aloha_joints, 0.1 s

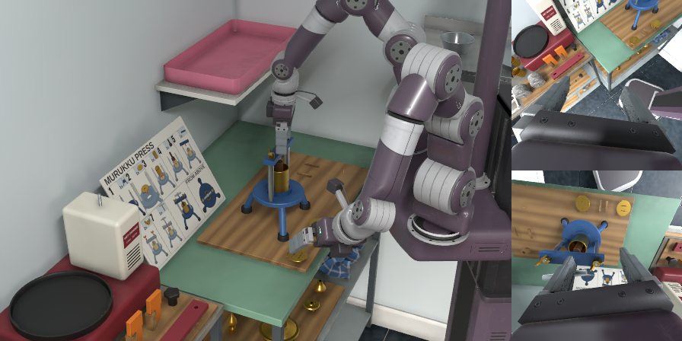R joints 19 9 24 113 -1 34 -8, 365 -297 310, 0 -1 -100, 17 98 -1, 81. L joints 45 1 27 128 60 51 8, 326 241 350, 40 -55 -73, -91 -31 -27, 94. Torso joints 843. Base. Camera 472 1498 1269, -1 -86 -50, -100 2 0
[0.781, 0.019, 0.478, 2.233, 1.047, 0.889, 0.132, 1.00, 0.333, 0.162, 0.416, 1.966, -0.019, 0.590, -0.144, 0.86, 0.843, 0.000, 0.000, 0.000]

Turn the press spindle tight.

[0.779, 0.020, 0.478, 2.232, 1.048, 0.888, 0.133, 1.00, 0.322, 0.258, 0.385, 1.846, 0.000, 0.645, -0.182, 0.85, 0.844, 0.000, 0.000, 0.000]
